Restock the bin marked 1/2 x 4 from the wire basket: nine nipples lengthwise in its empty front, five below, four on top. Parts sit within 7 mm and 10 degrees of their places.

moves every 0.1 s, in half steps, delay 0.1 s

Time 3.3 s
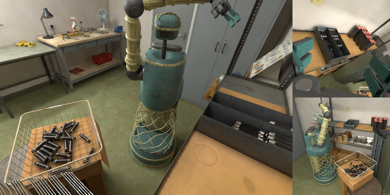C536 R606521455506542410408467478112e485517485

R500460500e500460500
R501462502e500460500
R501460502e500460500
R502462499e500460500
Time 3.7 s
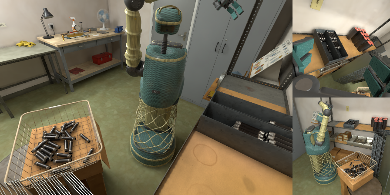C536 R606512455507542410408467478112e485508485

R502468499e499460498
R500480500e499468496
hold
hold
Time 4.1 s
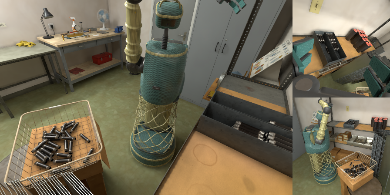C536 R606507455507542410408467478112e485500484

hold
hold
hold
R495502496505500496500
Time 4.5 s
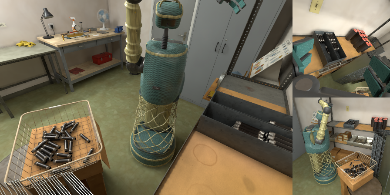C536 R606507455507542410408467478112e485500484

R487508490511498494500
R477514483517498489500
R470520477522498486500
R462526473527496482500
